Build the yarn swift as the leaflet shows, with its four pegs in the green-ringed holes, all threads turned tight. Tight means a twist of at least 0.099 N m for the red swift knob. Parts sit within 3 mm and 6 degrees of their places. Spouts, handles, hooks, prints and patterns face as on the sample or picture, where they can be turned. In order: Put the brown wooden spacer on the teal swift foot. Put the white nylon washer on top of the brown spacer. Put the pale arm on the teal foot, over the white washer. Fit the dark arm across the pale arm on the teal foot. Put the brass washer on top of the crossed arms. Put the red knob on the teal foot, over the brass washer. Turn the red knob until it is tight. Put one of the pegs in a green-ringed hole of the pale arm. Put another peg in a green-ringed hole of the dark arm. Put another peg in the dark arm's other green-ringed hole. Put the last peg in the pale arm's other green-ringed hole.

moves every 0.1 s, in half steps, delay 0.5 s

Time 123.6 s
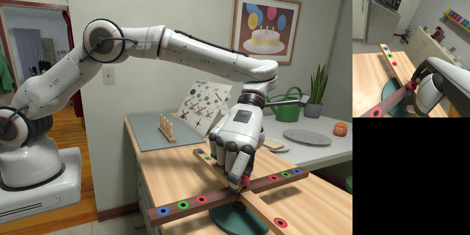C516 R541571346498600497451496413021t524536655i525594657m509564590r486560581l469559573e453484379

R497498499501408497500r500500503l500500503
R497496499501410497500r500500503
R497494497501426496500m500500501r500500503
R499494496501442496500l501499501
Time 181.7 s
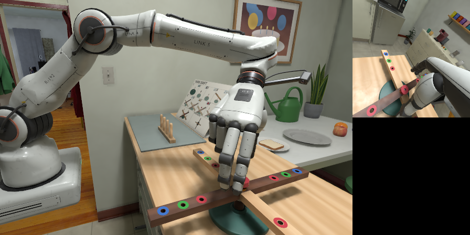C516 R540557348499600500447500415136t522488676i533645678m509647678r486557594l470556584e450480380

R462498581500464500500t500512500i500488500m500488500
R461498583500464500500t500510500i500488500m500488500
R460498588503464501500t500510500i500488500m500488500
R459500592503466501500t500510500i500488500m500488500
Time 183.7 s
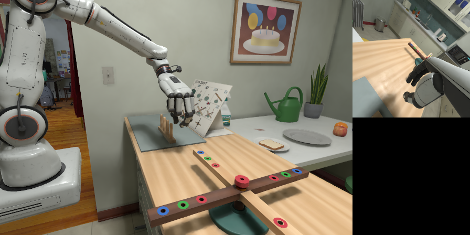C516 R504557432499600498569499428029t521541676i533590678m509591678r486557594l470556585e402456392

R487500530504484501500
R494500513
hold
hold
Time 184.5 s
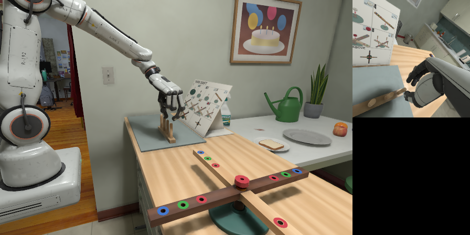C516 R495559455500600499590500457027t521543676i533591678m509591678r486557594l470555585e399456393

hold
hold
R501500497
hold
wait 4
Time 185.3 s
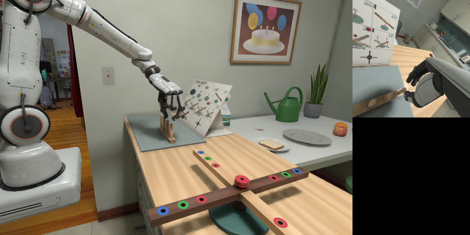C516 R495559455500600499590500457027t521543676i533591678m509591678r486557594l470555585e399456393

hold
R499516496
R499534498
R501544497
R501540497
R499534496
R497522499
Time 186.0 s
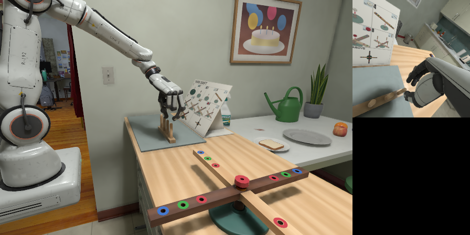C516 R495560454500600499590500457027t521543676i533591678m509591678r486557594l470555585e399456393

hold
R499502498
hold
hold
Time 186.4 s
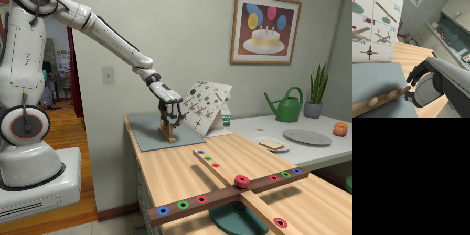C516 R495569454499600499590500457027t521543676i533591678m509591678r486557594l470555585e402457396

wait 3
Rt500504500i500495500m500495500
hold
Ri500494500m500495500
Rt500503500i500494500m500495500
Rt500503500i500494500m500495500
Ri500494500m500495500
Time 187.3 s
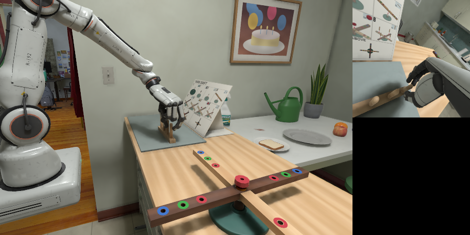C516 R495571454500600499590500457027t521543676i533591678m509591678r486557594l470555585e402457396

Rt500503501i500494500m500495500
Rt500503500i500494499m500495500
Rt500501500i500496499m500495500
Rt500502499i500498499m500499499
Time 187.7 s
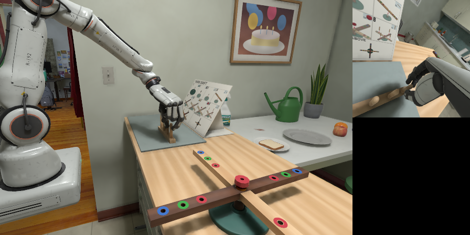C516 R495571454500600499590500457015t522547676i533583678m509584678r486557594l470555585e402457396

Rt500508498i499497499m500498499r500500498l500500499
Rt501514496i499495498m499496497r500500496l500500496
R499488498r500500496l501500496
R499470498t501511497i499494498r500500496l501501496
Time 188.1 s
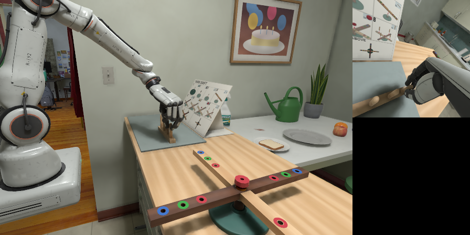C516 R495570454500600499590500457007t522549677i534577678m509578678r486557594l470555585e402457396

R504456488r500500496l501501496
R512448468r500500496
R523452444r500501496l500501497
R532460421r500501496l500501497
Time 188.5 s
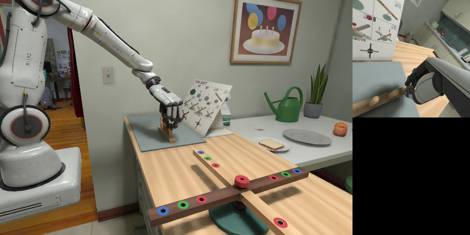C516 R495570454500600499590500457004t521552676i534576678m509578678r486557591l470556582e402457396

R536470407500502500500i498494498m500495498r499501496l500501497
R539472404499502498500t501512497m500494498r499501496l500501497
R539472404t501513496i498493497m500493497
R540472406t501514496i498492497r500502498l500501498
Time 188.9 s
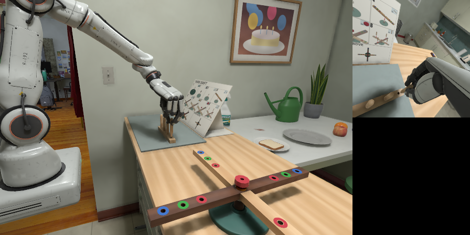C516 R497561450500600500590500457004t522552676i534576678m508578677r486557586l470557578e398456390

R541472404
R540472406497502497500r500502499l500501499
R539474404
R539476404
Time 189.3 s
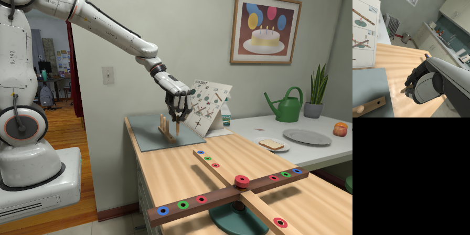C516 R505555430500600500590501457003t522552676i534576678m509578678r486558582l469558574e393455384

R541478402
R539480404
R541482404499502496500
R539484404
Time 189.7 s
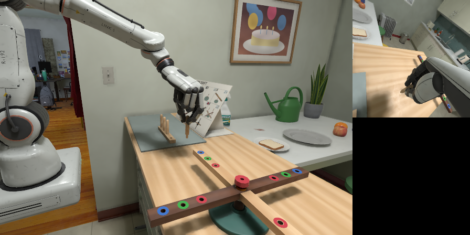C516 R514549410500600500590500456003t522552676i534576678m509577678r486560580l469559572e391454381

R539486404
R539488404497502497500
R541490402
R539492404
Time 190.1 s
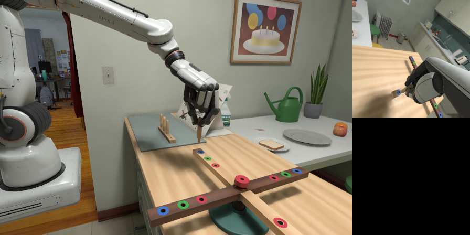C516 R523544388500600500590500456003t522552676i534576678m509577678r486560580l469560572e393454381

R539496404
R541498402
R539498404
R539498404499502496500
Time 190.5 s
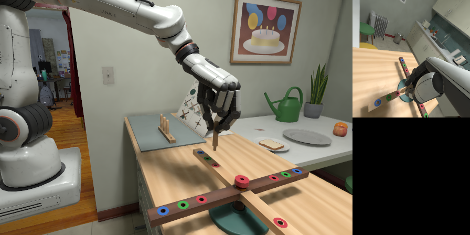C516 R532542367501600500589499455003t522552676i534576678m509577678r486560580l469560572e399455379

R541498402
R539500404497502497500
R539506404
R538514407
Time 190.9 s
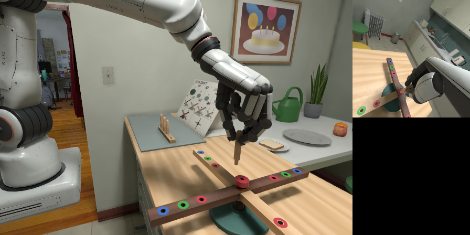C516 R541541346501600500589499455003t522552676i534576678m509577678r486560580l469560572e409457375

R530526426
R519536456499502496500
R509530482
R501514497
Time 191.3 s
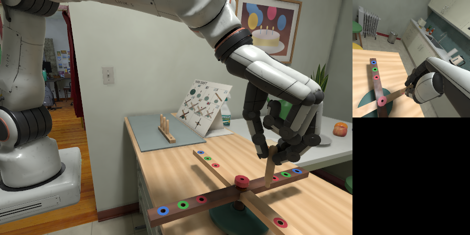C516 R549541324502600499589498454003t522552676i534576678m509577678r486560580l469560572e421462367

hold
Rt501509497i498494498m500495497r499501499
hold
hold
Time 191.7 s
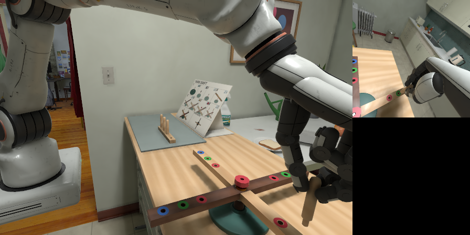C516 R555547310503600499589497454003t522552676i534576678m509577678r486560580l469560572e428466362

hold
hold
hold
R497498503
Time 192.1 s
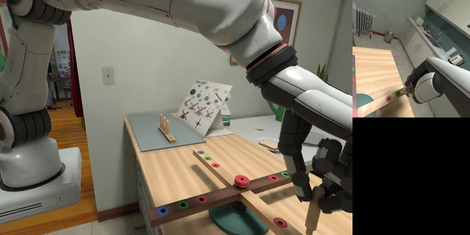C516 R555548310503600499588496454003t522552676i534576678m509578678r486561580l469560572e428466362

hold
R497496503
hold
hold
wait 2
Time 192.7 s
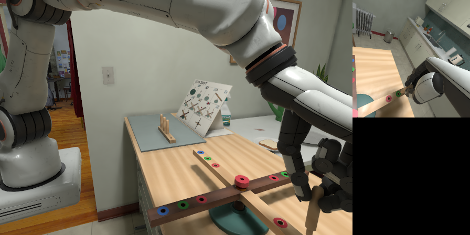C516 R555548310504600499588496453004t522552676i534576678m509577677r485561579l469560572e428466362

hold
R500512500504500501500
R501524497510500503500
R501526497508500504500t501511497
R499520498
R497516499503500501500
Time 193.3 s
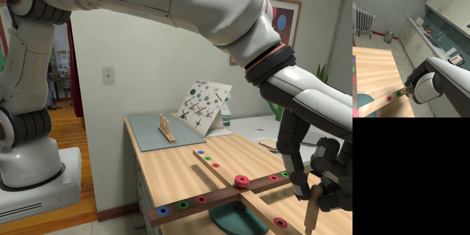C516 R555548310504600499588496453004t522552676i534576678m509577677r485561579l469560572e428466362

R497518497504500501500
R501518496507500502500
R501516497507500502500
R499510498504500501500
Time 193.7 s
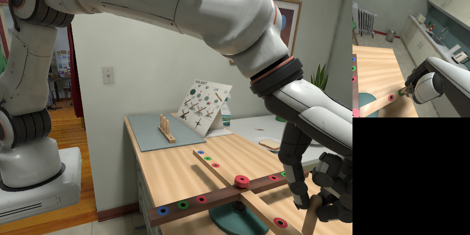C516 R556553310502600503589500453004t522552676i534576678m509578677r485561579l469560572e430468360

hold
hold
hold
R498508501503500501500
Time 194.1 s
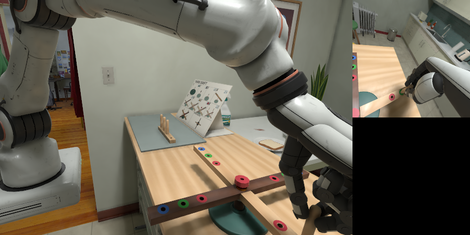C516 R556557309500600508589504454004t522552676i534576678m509578677r485561579l469560572e433470358

R499520498
R499524498503500501500
R499520498503500501500t501512497i498493498m499494498
R497514499503500501500t502513496i498492497
Rt502514496
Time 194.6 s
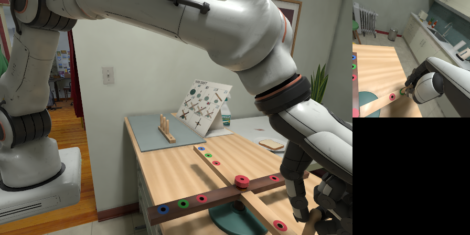C516 R556558309500600509588504454004t522552676i534576678m509578677r485561579l469560572e433471357

Rt502515495m500495498
hold
hold
R494500506496500499500
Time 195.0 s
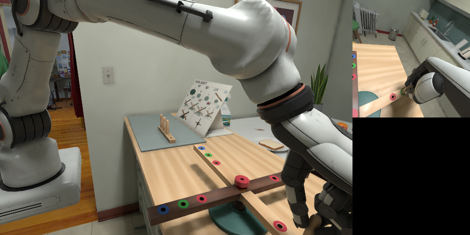C516 R556561308499599511588506454003t521552677i534575678m509577677r485561579l469560572e435472356

R491488510490500497500
R491482510490500495500
R492478507492500496500t501511497i498494498m500496498
R495484504495500498500t500504499i499498499m500499499
Rt500499500i500501500m500501500
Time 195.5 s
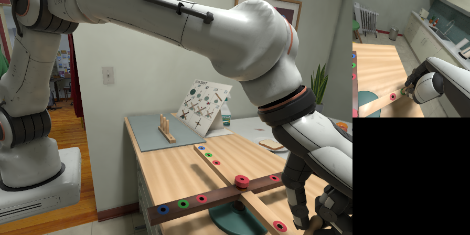C516 R556561308499599511588506454003t522552676i534575678m509576677r485561579l469560572e434471357

Rt500499500i500501500m500501500
Rt500498500i500502500m500502500
Rt500498500i500502500m500502500
Rt500494500i500507500m500507500r500499502l500499502
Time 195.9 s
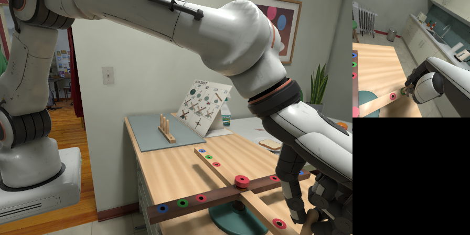C516 R555558309502600504588500453003t522552676i534576678m509577677r485561579l469560572e431468359

Rt500491500i501513499m500513500
R497494503t500493500i500511500m500510501r500497508l501497507
R497476503t500497500r500498506l502496506
R496456501l501498507
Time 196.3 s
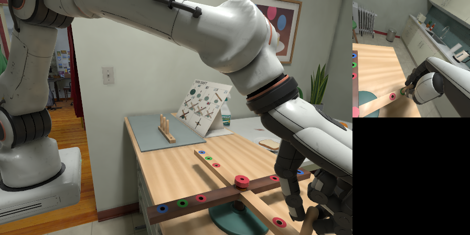C516 R555558309502600504588500453009t521549677i534579678m509579677r485561579l469560572e431468360

R495444504t500501500r500500503l501499506
R492442513r500500503l500501504
R480456547499496503500r500500503l501500503
R466474579499494503500r500500503
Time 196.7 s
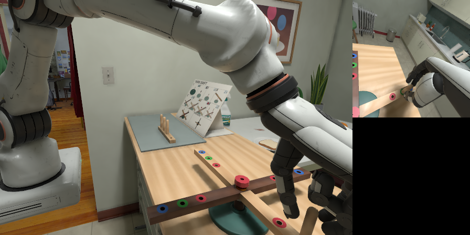C516 R555556310502600504588500453028t521542677i534591678m509591678r485558586l469556578e430468360

R456488600498492501500r500500503
R454496602500492500500
R454500602501492502500r500499502
R456500600501492502500
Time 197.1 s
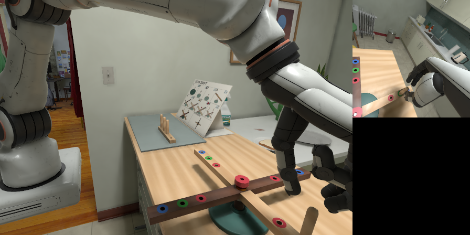C516 R553545314502600504589500454027t521542677i534591678m509591678r486558590l469556584e426465363

R454500602501492502500
R456500600501492502500
R456500601501494502500
R456502601501494502500
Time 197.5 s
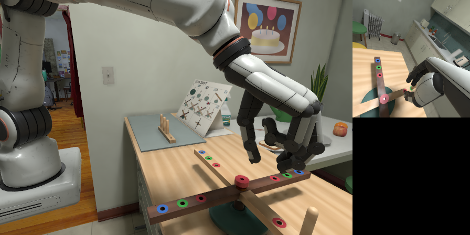C516 R544544335502600502591499459027t521542677i534591678m509591678r486558593l470555585e414459372

R457506603503492501500
R456506601503494501500
R458508599501494504500
R456508601501494504500
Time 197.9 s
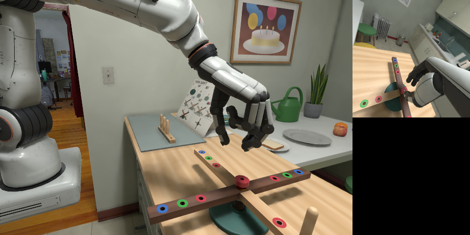C516 R535544357502600501593499464027t521542677i534591678m509591678r486557594l470555585e402455378

R458510599501494502500
R458510599503494501500
R458512601503492501500
R458512601501492502500
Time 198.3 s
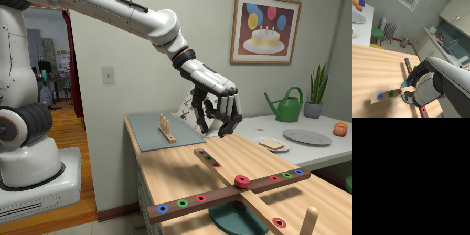C516 R526546380501600501595499469027t521542677i534591678m509591678r486557594l470555585e392454380

R459514603501490502500
R458514601501490504500
R459514598503490503500
R458514601503490501500
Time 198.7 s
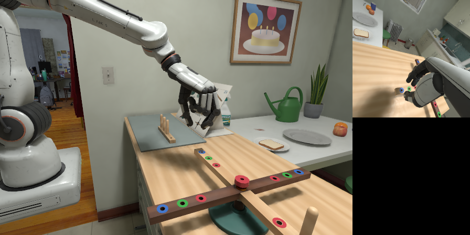C516 R517548401501600501596499473027t521542677i534591678m509591678r486557594l470555585e387454380

R458516601501492502500
R459516598501492502500
R458516601503490503500
R459516596503490503500
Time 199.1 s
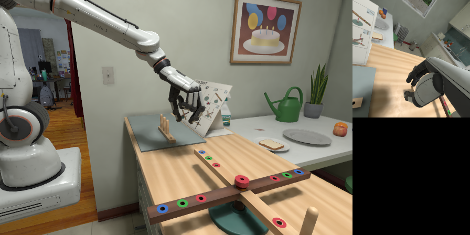C516 R508551423501600500598499480027t521542677i534591678m509591678r486557594l470555585e387454380

R460516594501492502500
R463516591501492502500
R469514572
R481508544503496501500
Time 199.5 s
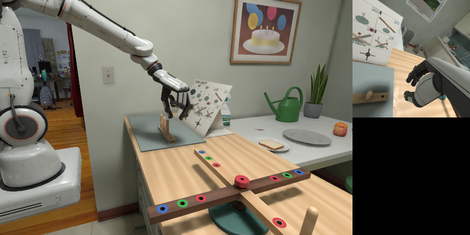C516 R499554446501600499599499486027t521542677i534591678m509591678r486557594l470555585e391454383

R492502520
hold
R499498498
hold
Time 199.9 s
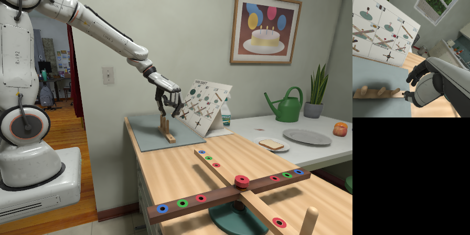C516 R491558465500600499600500491027t521542677i534591678m509591678r486557594l470555585e396455390

hold
hold
hold
hold
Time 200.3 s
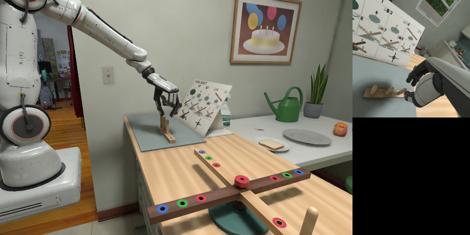C516 R490558468500600500600500492027t521542677i534591678m509591678r486557594l470555585e396455391

R500500494
R502500493
hold
hold
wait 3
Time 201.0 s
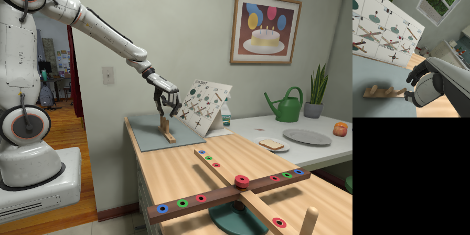C516 R490559467500600500600500492027t521542677i534591678m509591678r486557594l470555585e396455390

hold
R499516498
R497534499
R497544499
R499540498
R499534498
R499522498
R499510498
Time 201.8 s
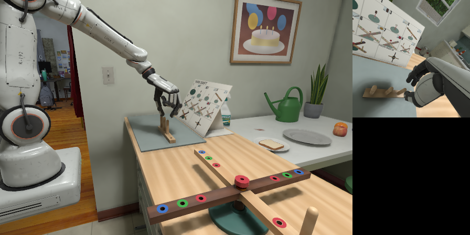C516 R490561467499600500600500492027t521542677i534591678m509591678r486557594l470555585e397456392

hold
hold
hold
hold
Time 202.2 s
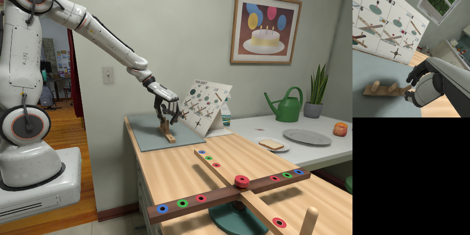C516 R490570467499600500600501492027t521542677i534591678m509591678r486557594l470555585e399456394

hold
Rt500505500i500494500m500494500
hold
Rt500505500i500494500m500494500
Rt500504500i500494500m500494500
Rt500504500i500494500m500494500
Rt500504500i499493500m500494500
Rt500504500i499493499m500494499
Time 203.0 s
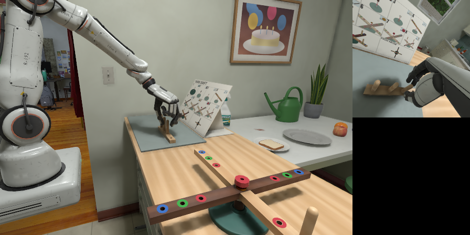C516 R490571467500600500600500492022t521545677i534588678m509588678r486557594l470555585e399456394

Rt499500500i500493499m500494499
Rt500504499i500497499m500498499
Rt501511496i499497498m500497498r500501497l500501497
Rt502517495i498496498m500496497r500500496l501500496
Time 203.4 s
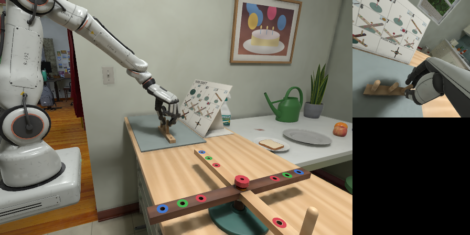C516 R490570467500600500600500492009t522550677i534581679m509580678r486557594l470555585e399456394

Rt502516495i498494498m500494497r500500496l501501496
R499488496i498492498m499493497r500500496l501501496
R499470496i498491497r500500496
R507456489r500501496l501501497
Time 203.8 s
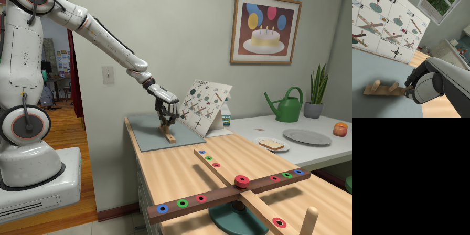C516 R490570467500600500600500492006t521550677i534576678m509577678r486557594l470555585e399456394

R520452472m500493497r500501496l500501497
R538458451500502500500
R557466432i498493497r500501496l500501497
R566474421499504498500
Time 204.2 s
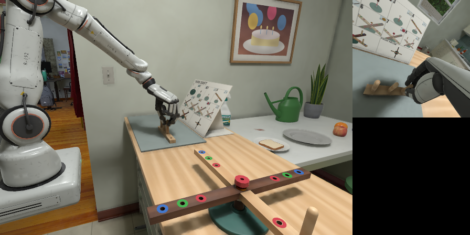C516 R490569467500600500600500492003t522553676i534577679m509578678r486557588l470557579e398456393

R567478416r500501497l500501497
R565480417t501514496r499502498
R568480415499502498500
R565480419499504498500
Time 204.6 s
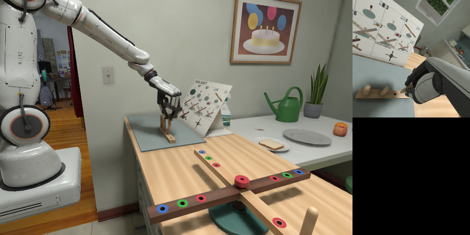C516 R496560460500600500600500491003t522553676i534577678m508577678r486558584l469558576e396455389

R565482417r500502499
R567484416499502496500
R567486418499502496500
R567488418499504496500
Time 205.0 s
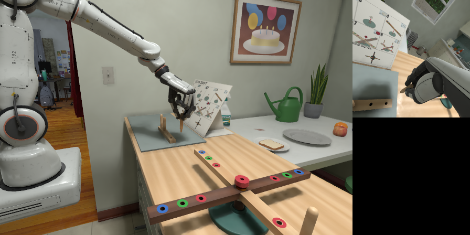C516 R511555442500600500599500490003t522553676i534577678m509577678r486560580l469559573e397455386

R567490416
R567492416
R565492417499502496500
R565492417499504496500
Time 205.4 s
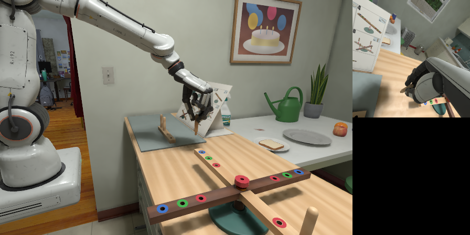C516 R526552424500600500599500488003t522553676i534577678m509577678r486561580l469559572e402456385

R565494417499504496500
R563496419499504496500
R565496417499504496500
R567494416
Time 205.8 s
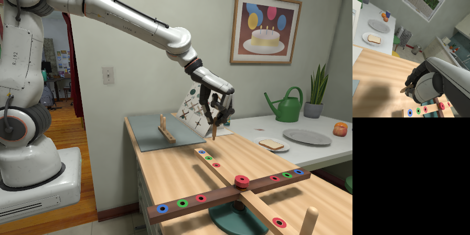C516 R540550406501600500599499487003t522553676i534577678m509577678r486561580l469559572e410457384

R565496419499504496500
R565496419
R562498422499504496500
R553498431
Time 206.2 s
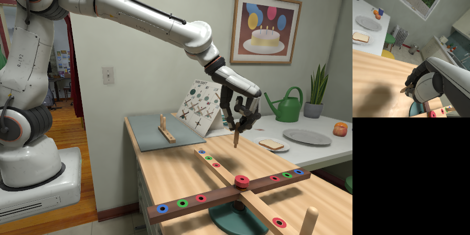C516 R555549387502600500599498484003t522553676i534577678m509577678r486561580l469559572e421461381

R536498452
R519498475
R506498492
hold
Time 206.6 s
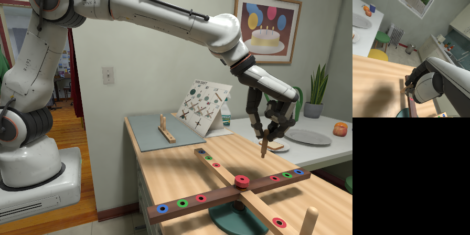C516 R569548369503600500598497482003t522553676i534577678m509577678r486561580l469559572e434468376

hold
hold
hold
hold
